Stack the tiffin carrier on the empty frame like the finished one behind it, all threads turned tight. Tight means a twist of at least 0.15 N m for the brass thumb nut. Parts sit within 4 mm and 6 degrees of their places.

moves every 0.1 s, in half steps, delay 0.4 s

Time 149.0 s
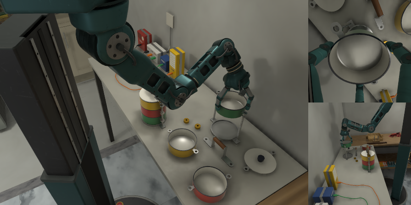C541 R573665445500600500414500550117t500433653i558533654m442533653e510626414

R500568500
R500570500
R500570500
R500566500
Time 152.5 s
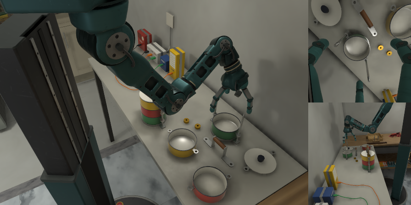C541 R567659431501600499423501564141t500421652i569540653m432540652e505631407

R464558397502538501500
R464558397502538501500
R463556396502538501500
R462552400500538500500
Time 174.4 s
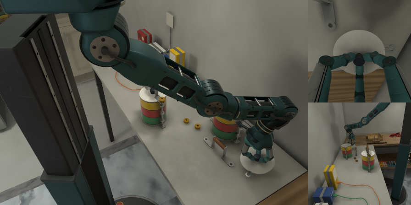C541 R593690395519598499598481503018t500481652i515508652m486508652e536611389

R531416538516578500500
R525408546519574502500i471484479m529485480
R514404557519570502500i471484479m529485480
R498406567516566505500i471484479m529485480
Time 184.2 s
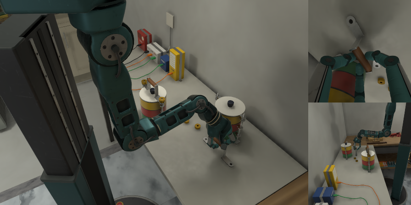C541 R561694416524596514414514549019t500483651i519511653m486508651e475643383

R488412506498500503500
R491390524496498505500m513492491
R499380537497498508500
R504380547495498509500
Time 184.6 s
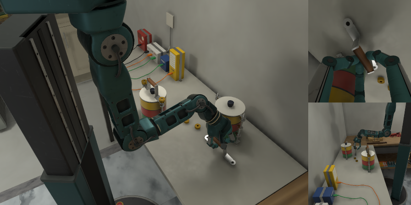C541 R561691416524596514414514549011t500491647i520512653m492504648e475643383

R514386557495498509500
R526396567497500508500
R546420577498502506500
R562444585498504506500
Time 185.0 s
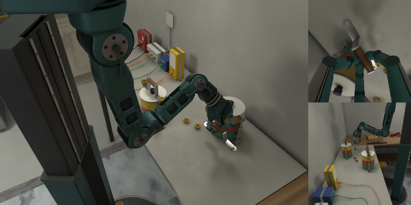C541 R559670419521597513413513548011t500491647i520512653m493504648e480642387

R563466578498506506500
R553482562498506503500
R531500535499504502500
R513510513
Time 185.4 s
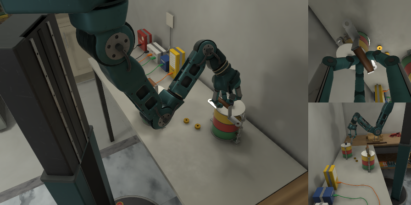C541 R564649433516598510413509548010t500491647i520512653m493504648e499635403

R502508501t500506497
hold
R498500499
hold
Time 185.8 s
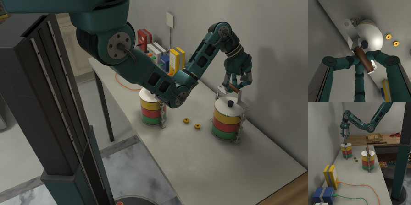C541 R575645446513599507414507551010t500491647i520512653m493504647e510625415

R502502501499500502500
R503506502493500512500
R505510504487498523500
R504514501488498521500
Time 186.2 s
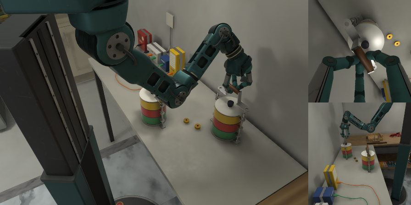C541 R575646447513599508414507551011t500491647i520512653m493504647e510625414

R503516500492500514500
R500516500495500506500
R499514502
R497514500
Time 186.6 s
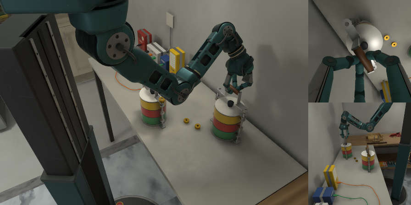C541 R576648447503600502413501550011t500491647i520512653m493504647e514621417

R498516499
R501518498
R501518498
R500510500
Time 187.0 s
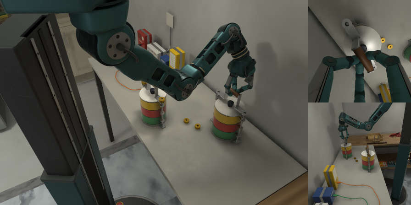C541 R576651447498600499413499550011t500491647i520512653m493504647e515620418

hold
hold
R500502500t500504498i475486485m510494493
Rt500495501i486492492m500500499
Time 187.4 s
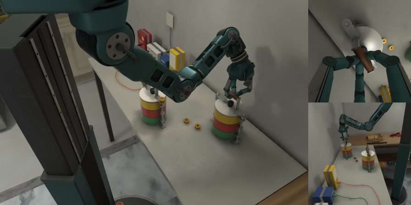C541 R576655447498600499413499550011t500491647i520512653m493504647e514621417

Rt500484505i499500498m487507504
Rt500481505i504502499m483510505
Rt500482504i504503499m482510505
Rt500493502i505503500m487507503
Ri502501500m496502501
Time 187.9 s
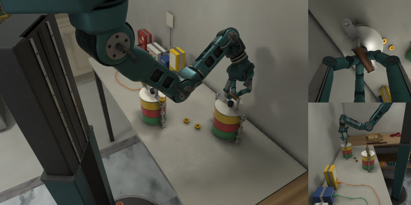C541 R576655447499600499413499550011t500490647i521512653m492504647e514621417

R500498500t500501500
R500478500m502499500
R499454504
R484450533504484495500
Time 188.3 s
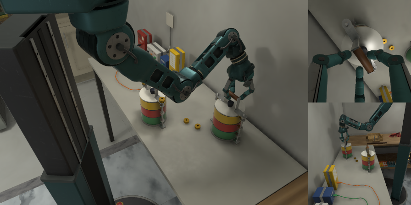C541 R576656447499600499413499550042t500470653i525514652m474515653e514621417

R464464568506464492500
R435492576503452492500
R413518561499452494500
R402546530496458499500
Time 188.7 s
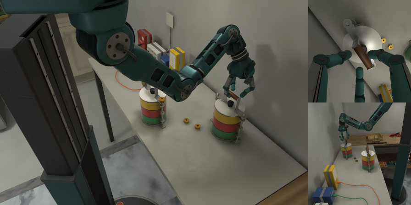C541 R576650448499600499413500549041t500471652i525514652m475514653e514620419

R406566502495464503500
R417582485495468506500
R426592484496470505500
R434598493500468503500
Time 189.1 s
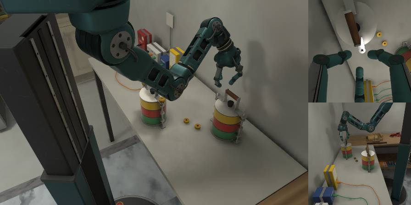C541 R564648461504600501402503522041t500471652i525514652m475514653e506624421

R438600504506462502500
R444602506506460502500
R452598505503464502500
R469584501502474501500
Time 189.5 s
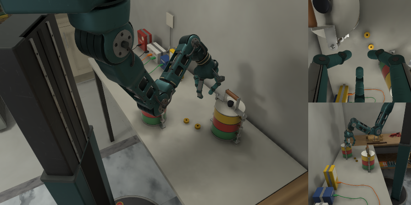C541 R545665460502600498400501497041t500471652i525514652m475514653e492634411

R483564499500484500500
R492538497
R498514499
R500502500500500500500
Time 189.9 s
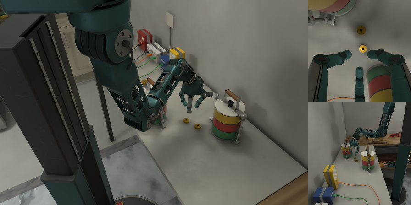C541 R533686461500600500405500470041t500471652i525514652m475514653e482640400

hold
hold
R501516498
R501538498t500502500i499500500m502499500
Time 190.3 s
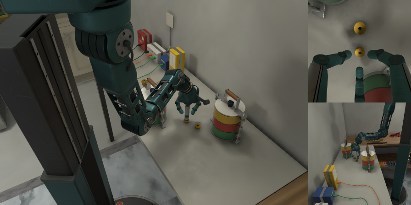C541 R531695461500600500407500463041t500471652i525514652m475514653e480641397

R500548497t500507500i494497500m505497500
R500542500t500510500i491495500
R500526500t500505500i496498500m505497500
Rt500504500i496498500m505497500
Rm502499499
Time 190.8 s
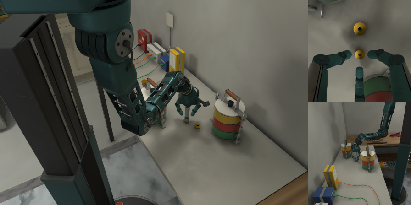C541 R531699461500600500407500463040t500472652i525514652m475514653e480641397

Rt500505498i494497497m505497497
Rt500506497i492495496m507496496
hold
R500498500t500506498m507496497
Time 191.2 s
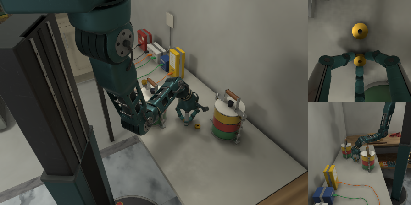C541 R531705461500600500407500463025t500480653i519511652m481511653e480640398

R500478500
R502450501
R517424508500502500500
R536408516500504500500i492495497m508496497
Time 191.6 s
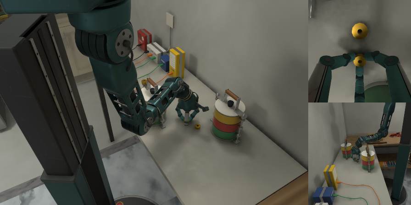C541 R531705460500600500407500463023t500481652i517510652m482510652e480640397

R553402524t500507497i491495496m509495496
R561402526497502500500t500508497i490494496m510494496
R564400523t500508496i489494495
R563398517500502500500
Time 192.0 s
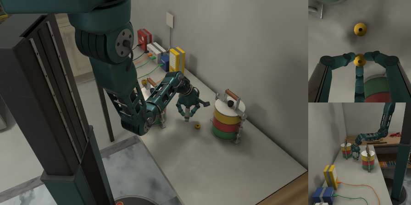C541 R532696461500600500407500463023t500481652i517510652m482510652e481640398

R567402505502504501500
R572412490500506500500
R569440481500506500500
R561472477500508500500
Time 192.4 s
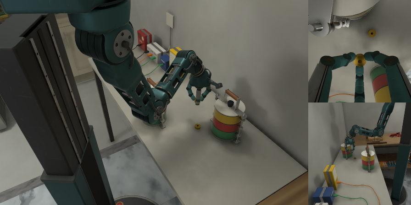C541 R544675466500600499406500465022t500482652i517510652m483510652e490636408

R539498483
R516510492
R501512498
hold
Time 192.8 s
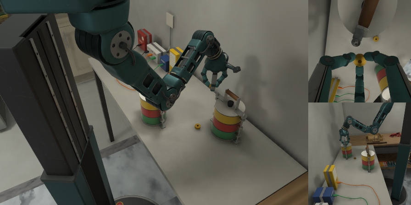C541 R559657465500600500405500468022t500482652i517510652m483510652e502629416

R498500499
hold
hold
hold
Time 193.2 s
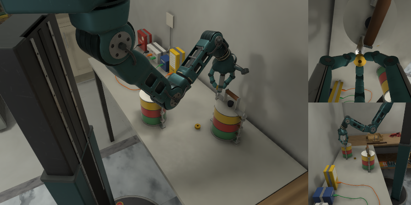C541 R564658463500600500404500471022t500482652i517510652m483510652e505628415

R500504500500486500500
R500508500498472499500
R500510500500470500500
R502510501501476498500
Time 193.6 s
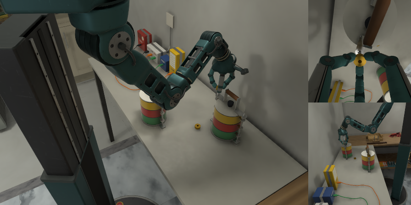C541 R564658463500600500404500471022t500482652i517510652m483510652e505628415

R500512500501486498500
R500512500500494500500
R500510500
R500510500
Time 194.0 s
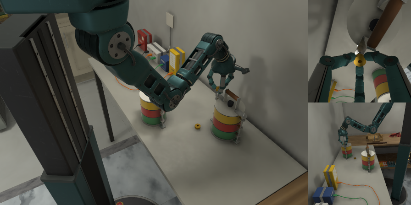C541 R564660463500600500411500455022t500482652i517510652m483510652e504629413

R498512499
R500514500
R502508501
hold
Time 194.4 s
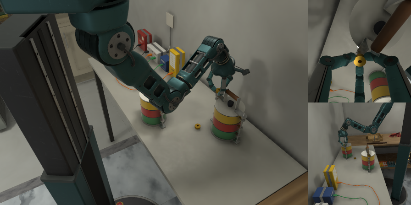C541 R564662463500600500413500451022t500482652i517510652m483510652e504629412

hold
R502502501500544500500
R500502500500590500500
R500502500500610500500
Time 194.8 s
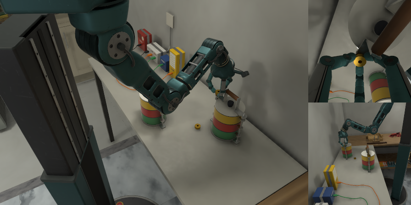C541 R564664463500600500413500451022t500482652i517510652m482510652e503630412

R502502501500610500500t500506498i491496496m507496497
R502500501498602499500t500502499i497499499m502499499
R502500501498580499500t500499500i501500500m499500500
R502502501500512500500t500499500m499501500
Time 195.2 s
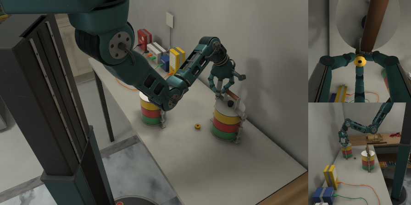C541 R564664463500600500401500490022t500482652i517510652m483510652e503628415

R500502503500440500500t500498500i501501500m498501500
R500500500500402500500t500497500i501501500m497501500
R500498497500390500500t500499500i499500500m502499500
R501498498502390501500t500502500i496498499m503498499
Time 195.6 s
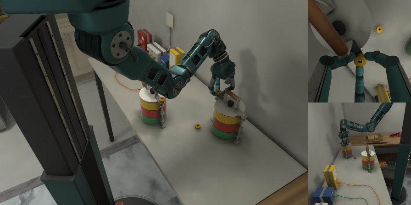C541 R564664463500600500414500551024t500481652i519511652m482510652e507622423

R501500498500398500500t500506498i492496497m507496497
R503500500501440498500t500509497i489494495m510494495
R501500498501492498500
R501500498500548500500
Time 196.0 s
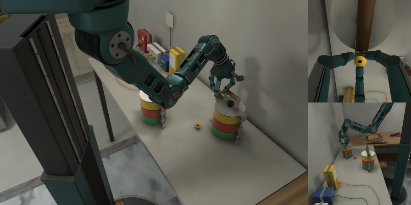C541 R564664463500600499404500473026t500479652i519511652m482511652e503629414

R500500500500590500500
R500500500500608500500
R500500500500610500500t500505498i493496497m507496497
R500500500500602500500t500502499i498499499m502499499
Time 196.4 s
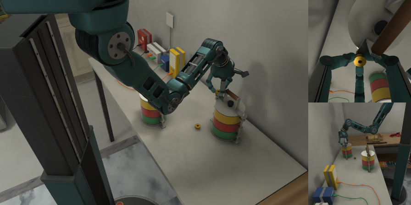C541 R564664463500600500411500455022t500482651i517510652m483510651e503630412

R500498500498580499500t500499500i501500500m499500500
R500498500498512499500t500499500i501501500m499501500
R500500500500440500500t500498500i501501500m498501500
R500500500502402501500
